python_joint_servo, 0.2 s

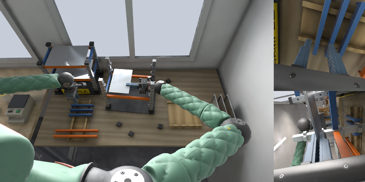R joints 55 50 -84 91 -5 48 -31, 746 -123 203, 1 100 0, 5 0 -100, 4. L joints 67 51 -94 111 -112 75 -20, 666 221 108, 0 -1 -100, -99 -11 0, 32. Torso joints 911. Base. Camera 51 -285 1107, 58 9 -81, 11 -99 -3
right.servo_j([0.959, 0.869, -1.468, 1.595, -0.083, 0.844, -0.535])
right.gripper.move(0.004)
left.servo_j([1.176, 0.883, -1.648, 1.935, -1.955, 1.302, -0.351])
left.gripper.move(0.032)
torso.move(0.911)
base.move(0.000, 0.000, 0.000)

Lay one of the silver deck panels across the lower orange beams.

right.servo_j([0.936, 0.848, -1.459, 1.571, -0.090, 0.848, -0.550])
right.gripper.move(0.000)
left.servo_j([1.175, 0.882, -1.649, 1.935, -1.956, 1.301, -0.351])
torso.move(0.912)
